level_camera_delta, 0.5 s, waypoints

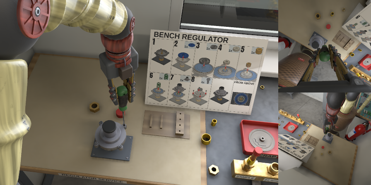R -48 691 523, 1 100 -1, 87 0 49, 30. Camera 950, 0 79 61, 100 -1 0

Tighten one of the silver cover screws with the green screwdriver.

R500495501502515501491
